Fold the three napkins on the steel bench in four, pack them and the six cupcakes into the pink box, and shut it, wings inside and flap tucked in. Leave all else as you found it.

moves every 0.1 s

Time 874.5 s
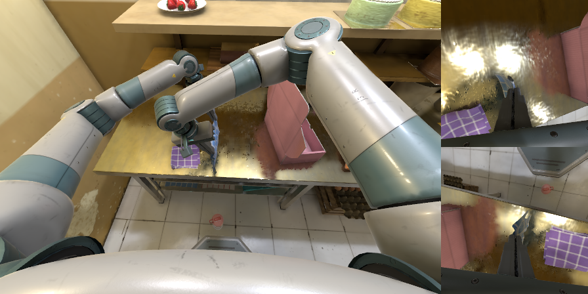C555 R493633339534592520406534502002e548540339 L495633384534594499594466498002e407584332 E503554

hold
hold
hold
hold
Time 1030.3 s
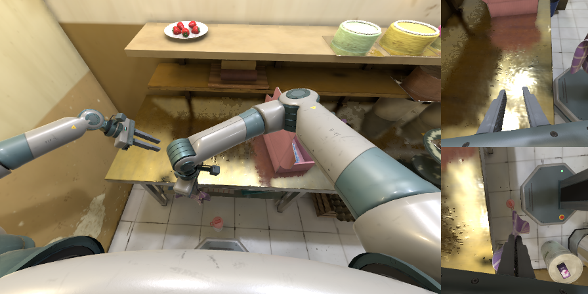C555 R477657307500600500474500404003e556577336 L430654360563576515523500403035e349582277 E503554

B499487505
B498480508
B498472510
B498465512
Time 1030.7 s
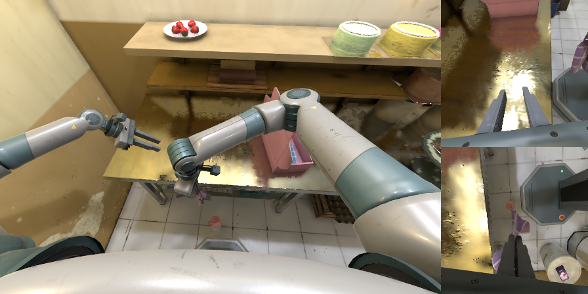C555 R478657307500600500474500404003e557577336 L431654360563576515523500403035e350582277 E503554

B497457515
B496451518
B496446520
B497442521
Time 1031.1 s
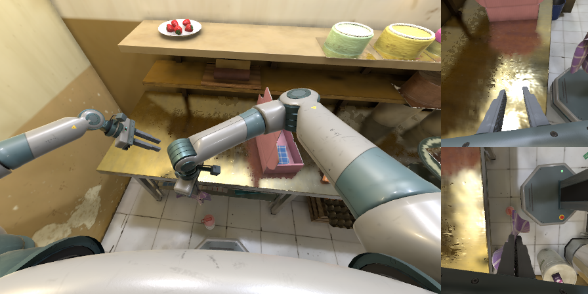C555 R478657307500600500474500404003e557577336 L431654360563576515523500403035e350582277 E503554

B497437523
B496432525
B496428526
B496426526
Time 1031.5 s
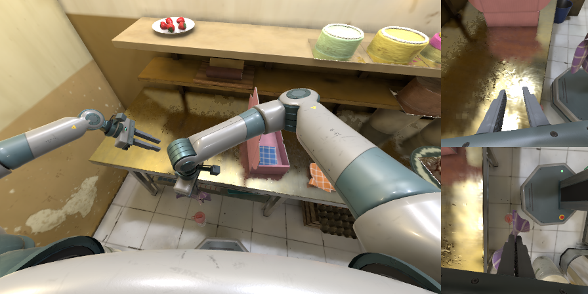C555 R478657307500600500474500404003e557577336 L431654360563576515523500403035e350582277 E503554

B496424527
B495423528
B496423528
B496424528
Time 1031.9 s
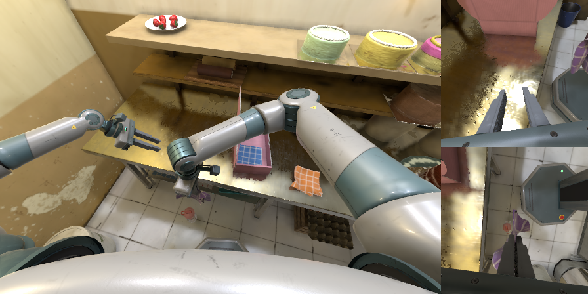C555 R477657307500600500474500404003e556577337 L430654360563577515523500403035e349582277 E503554

B496425527
B496426527
B496428526
B496432525
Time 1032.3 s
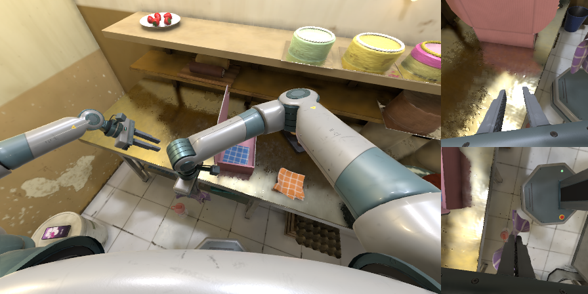C555 R477657307500600500473500404003e556577337 L430654361563577515523500403035e349582277 E503554

B496436523
B496441521
B497446520
B497452518
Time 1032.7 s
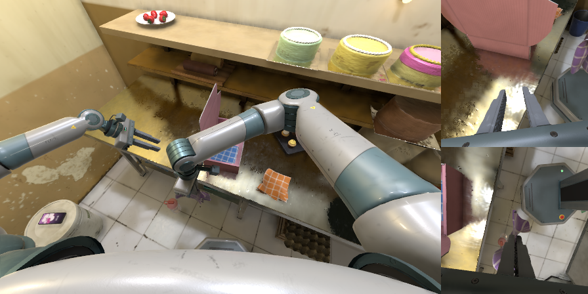C555 R477657307499600500473500404003e555577337 L430653361563577515523500403035e348582277 E503554

B497458515
B497465512
B498472510
B499479508
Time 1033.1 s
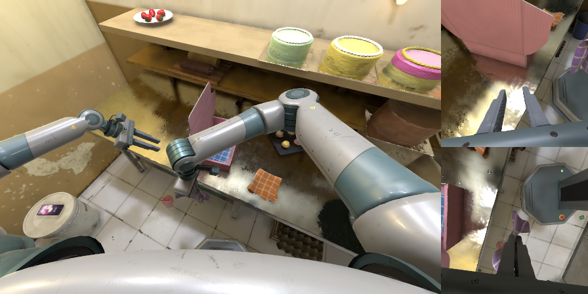C555 R476657307499600500473500404003e555577337 L429653361562577515523500403035e348582277 E503554

B499486505
hold
hold
hold
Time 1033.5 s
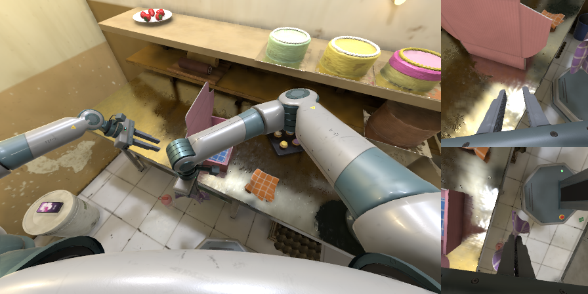C555 R477657307499600500473500404003e555577336 L429654360563577515523500403035e348582277 E503554

hold
hold
hold
hold
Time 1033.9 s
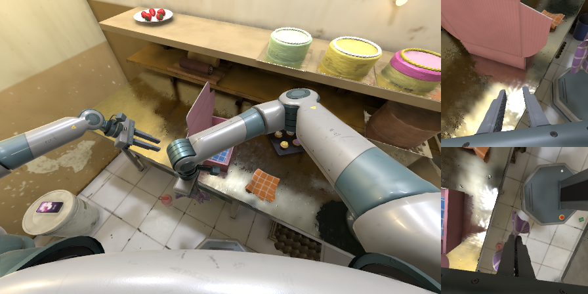C555 R477657307500600500473500404003e556577336 L430654360563577515523500403035e349582277 E503554

hold
hold
E499500
E486500
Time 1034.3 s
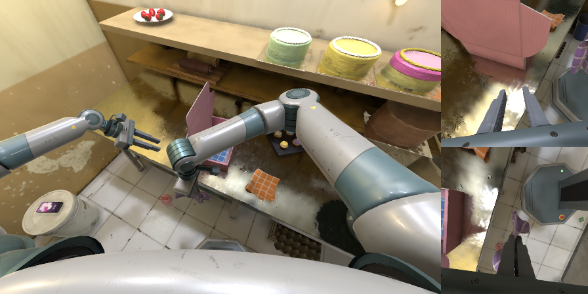C555 R477657307500600500474500404003e556577336 L430654360563577515523500403035e349582277 E503554

E463500
E444500
E442500
E459500
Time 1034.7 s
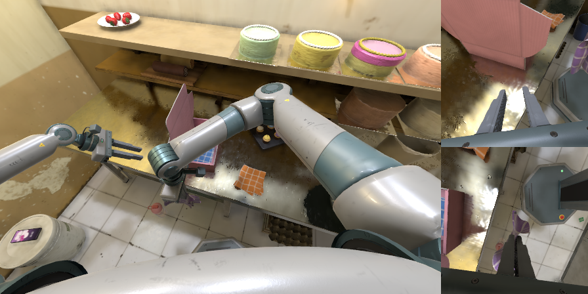C555 R464657301500600500491500400003e537577344 L409654346559577526539500408035e344582249 E493554

hold
hold
hold
hold
hold
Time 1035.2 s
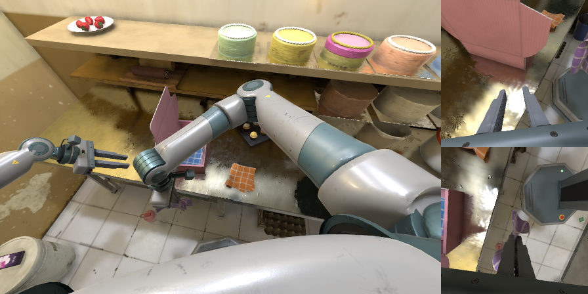C555 R459657298500600500498500400003e528577346 L400654338557577530546500411035e343582237 E488554

hold
R503499509
R504500521
R505500534500501500500
R506501542
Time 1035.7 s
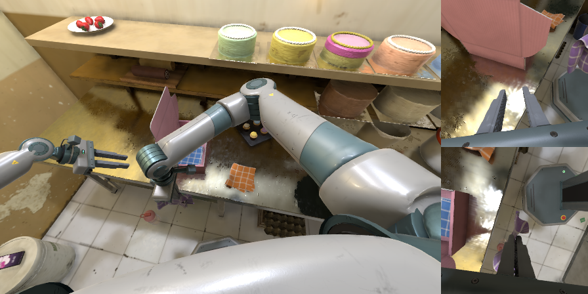C555 R460657304500600500498500400003e532576348 L400654338557577530546500411035e343582237 E488554

R507501548500502500500
R507501551
R506501549
R506501546
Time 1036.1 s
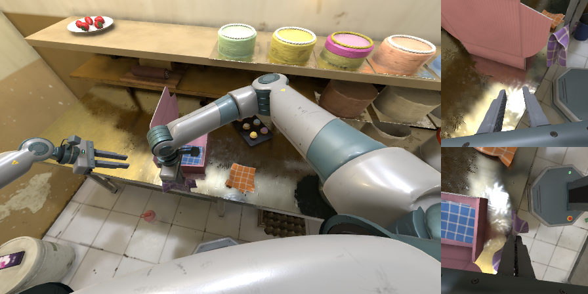C555 R461657320500600499496499400003e540574350 L400654338557577530546500411035e343582237 E488554

R505503541500500500500
R504504538499500500500
R503506534497500501500e509498502
R503507531496500501500e507501501
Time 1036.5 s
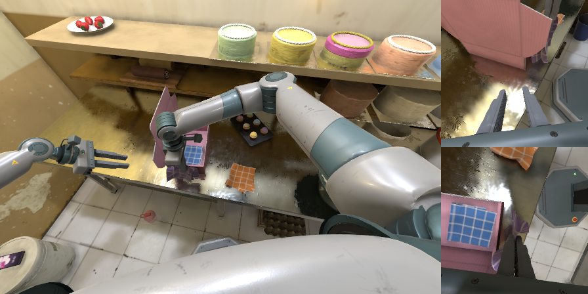C555 R462659334500600498496498400003e544573351 L400654338557577530546500411035e343582237 E488554

R503508530495500501500
R502508528495500501500
R502509527494500501500
R502510525495500500500
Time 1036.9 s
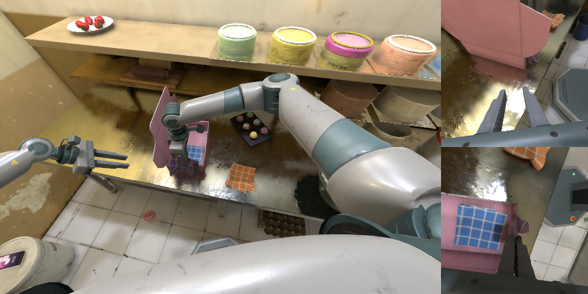C555 R463662344499600491497491400003e546575351 L400653338557577530546500411035e343582237 E488554

R503510525495500500500
R502510524495500500500
R503511524495500501500
R502512522495500501500
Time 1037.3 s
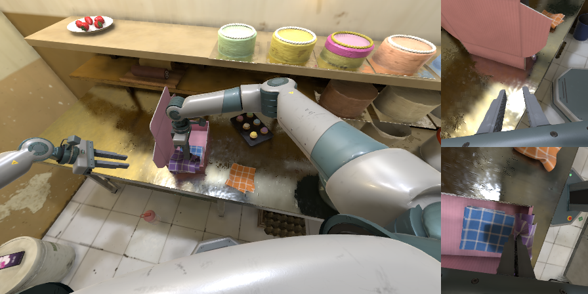C555 R463666353500599484496484401003e545578350 L400653338557577530546500411035e343582237 E488554

R502512521495500501500
R502512520496500500500
R502512518497500500500
R502513517498500500500
